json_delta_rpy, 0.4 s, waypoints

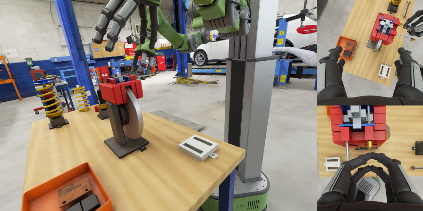R 482 201 258, 34 24 -91, 58 -81 0, 0, tips 18 -2 145, 18 6 146, -18 5 145, -18 -4 145. L 476 437 372, 43 -32 -85, -61 -79 0, 126, tips 18 74 147, 18 -74 146, -18 -74 146, -18 74 146. Base. Camera 430 839 331, -2 -95 -32, -99 6 -11

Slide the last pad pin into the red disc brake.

{"right": {"position": {"x": -5.9, "y": -3.2, "z": 0.5}, "rotation": {"roll": 0.1, "pitch": -0.1, "yaw": 0.0}, "thumb": {"thumb_x": 0.5, "thumb_y": -1.0, "thumb_z": -0.7}, "index": {"index_x": 0.0, "index_y": -3.5, "index_z": -1.4}, "middle": {"middle_x": 0.0, "middle_y": -0.1, "middle_z": -1.4}, "ring": {"ring_x": 0.0, "ring_y": 0.0, "ring_z": -1.4}}, "left": {"position": {"x": -0.6, "y": -0.5, "z": 0.5}, "thumb": {"thumb_x": 0.0, "thumb_y": -0.1, "thumb_z": 0.0}, "index": {"index_x": 0.0, "index_y": 0.3, "index_z": 0.0}, "middle": {"middle_x": 0.0, "middle_y": 0.1, "middle_z": 0.1}, "ring": {"ring_x": 0.0, "ring_y": -0.1, "ring_z": 0.1}}, "base": {"forward": 0.2, "left": 0.1, "turn_left": 0.0}}
